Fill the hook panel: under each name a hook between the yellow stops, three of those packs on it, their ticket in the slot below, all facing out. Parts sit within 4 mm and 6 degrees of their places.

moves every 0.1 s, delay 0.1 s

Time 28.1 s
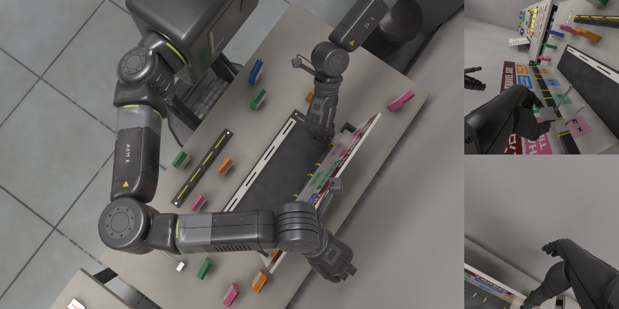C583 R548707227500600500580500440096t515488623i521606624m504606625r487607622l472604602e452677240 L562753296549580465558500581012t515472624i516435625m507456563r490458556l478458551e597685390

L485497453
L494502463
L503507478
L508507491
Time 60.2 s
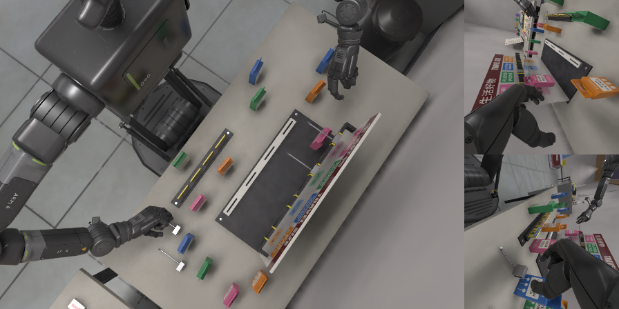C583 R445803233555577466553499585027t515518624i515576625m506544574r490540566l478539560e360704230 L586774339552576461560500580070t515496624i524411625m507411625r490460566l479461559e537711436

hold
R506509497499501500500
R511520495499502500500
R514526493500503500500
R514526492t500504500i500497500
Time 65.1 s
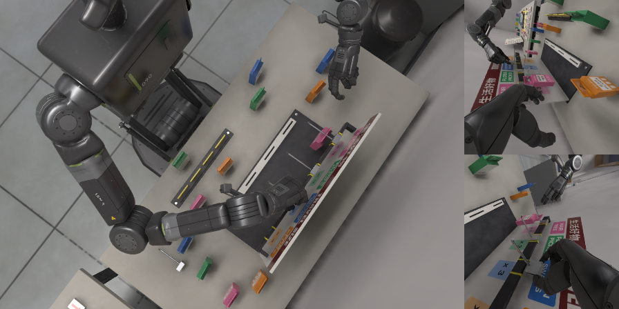C583 R541755252548581465559500581012t515528624i516567625m506545563r490542556l478541551e436742234 L586774339551577461560500580070t515496624i524411625m507411625r490460566l479461559e537711436

R497498499
hold
hold
R498499500t502514496r500501499
hold
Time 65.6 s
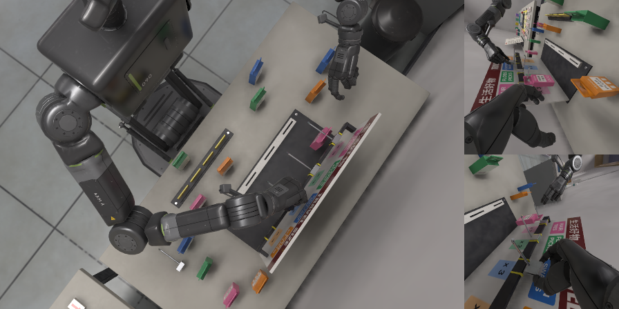C583 R541755252548580465559500581012t515528624i516567625m506545563r490542556l478541551e435742234 L586774339551577461560500580070t515496624i524411625m507411625r490460566l479461559e537711436

hold
R498499500498501501500
R498500500494502502500
R499501501492503503500
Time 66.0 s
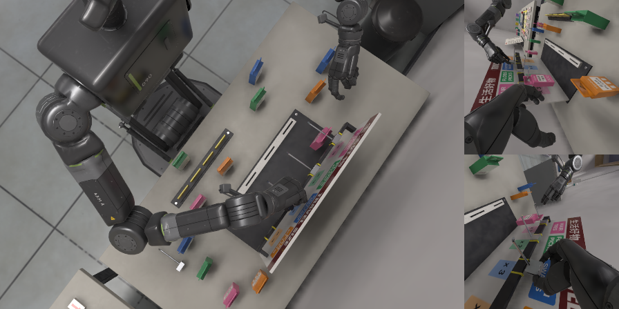C583 R541755252547580464559501580012t516528624i516567625m506545563r490543556l478541551e435742234 L586774339551577461560500580070t515496624i524411625m507411625r490460566l479461559e537711436

R499502501494502502500
R499502501497501501500
R498504500
R498505500
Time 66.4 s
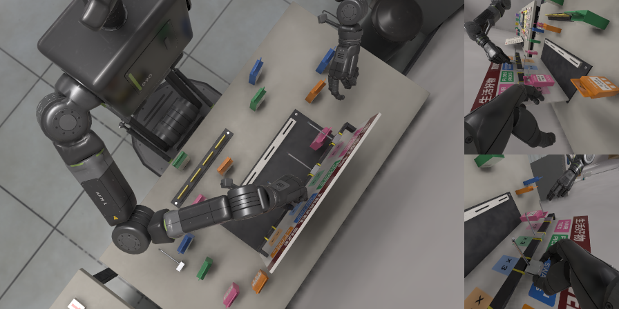C583 R541756252544578456561509578012t516528624i516567625m506545563r490543556l478541551e437742234 L586774339551577461560500580070t515496624i524411625m507411625r490460566l479461559e537711436

R498505499
R499504499
R499504500
R499504500
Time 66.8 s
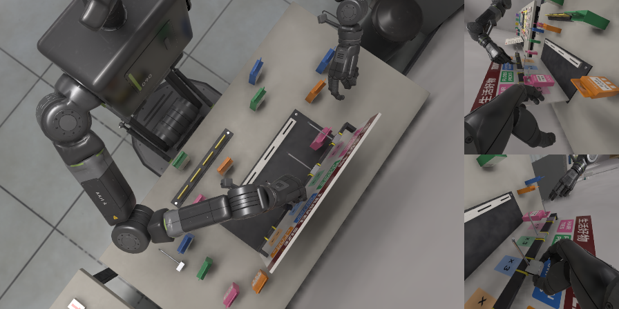C583 R541758252544579456561509578012t516528624i516567625m506545563r490543556l478541551e437742235 L586774339551577461560500580070t515496624i524411625m507411625r490460566l479461559e537711436

R498505500
R498505500
R498505500
R499504500
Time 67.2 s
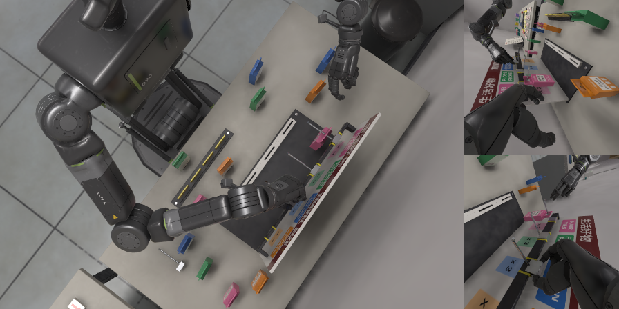C583 R541761252544579456561509578012t516528624i516567625m506545563r490543556l478541551e436743235 L586774339551577461560500580070t515496624i524411625m507411625r490460566l479461559e537711436

R499505499
R499499499
R498498499
hold
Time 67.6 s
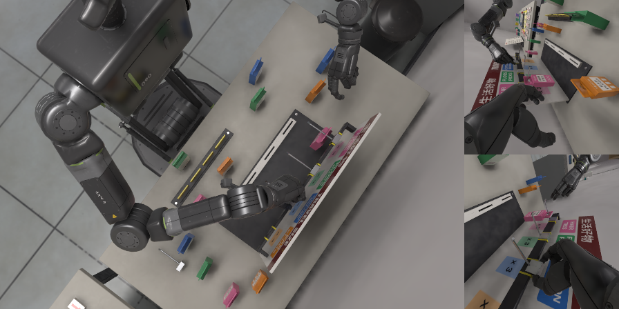C583 R541761252544578456561509578012t516528624i515566624m506545563r490543556l478541551e436744235 L586774339551576461560500580070t515496624i524411625m507411625r490460566l479461559e537711436

hold
hold
hold
Rt500507499i500494499
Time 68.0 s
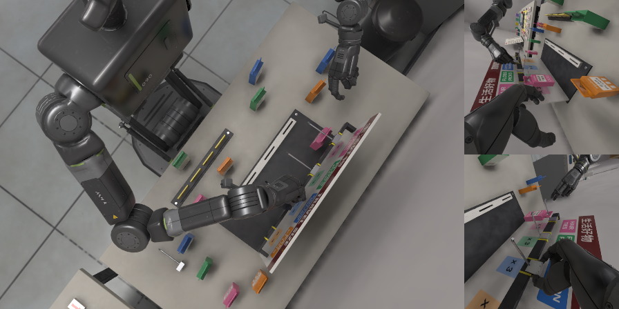C583 R541761252544579456561509578012t516528624i516566625m506545563r490543556l478541551e436744235 L586774339551577461560500580070t515496624i524411625m507411625r490460566l479461559e537711436

Rt501500500i500499500
Rt500499500i500501500
Rt500499500i500501500
hold
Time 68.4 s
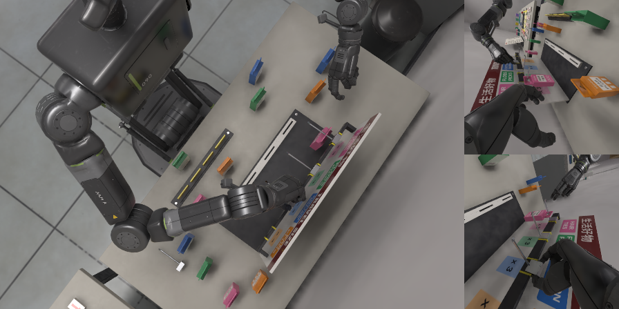C583 R541761252544579456561509578015t516526624i515567625m506545563r490543556l478541551e436744235 L586774339551577461560500580070t515496624i524411625m507411625r490460566l479461559e537711436

hold
Rt500497500i501503500
Ri501504500
hold
Rt500498500i500502500m500499502r500499502l500500501
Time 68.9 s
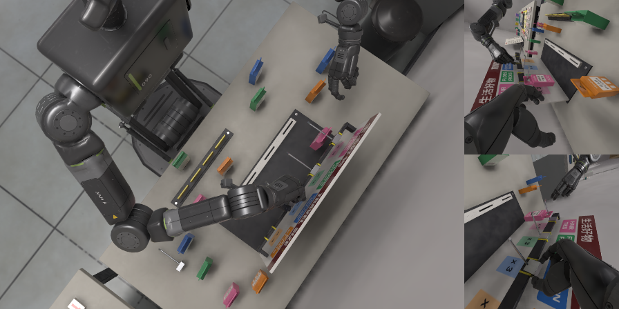C583 R541761252544578456561509578019t516524624i516570625m506545563r490543556l478541551e436744235 L586774339551577461560500580070t515496624i524411625m507411625r490460566l479461559e537711436

R497494501t499495500i499504500m500499506r500498504
R493485504t499495500m500498507r500498507l501498505
R488477507m500499507l501499503
R483474511t500498500m500500505l501498505
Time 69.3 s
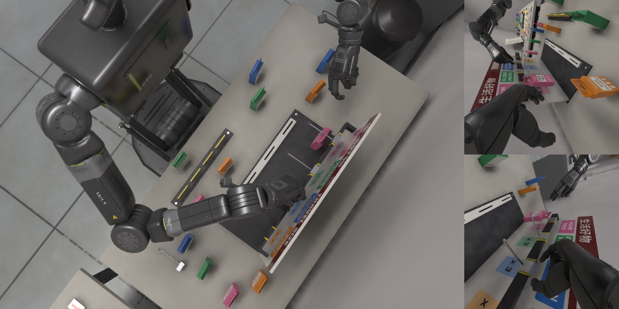C583 R540758253544579456561509578024t515520624i515574625m506543568r490541559l478541553e436743235 L586774339551577461560500580070t515496624i524411625m507411625r490460566l479461559e537711436

R482478511m500501504r500500502l500499504
R486485509r500500502
R491492505r500500502
R496496502i500501500r500500502l501500501
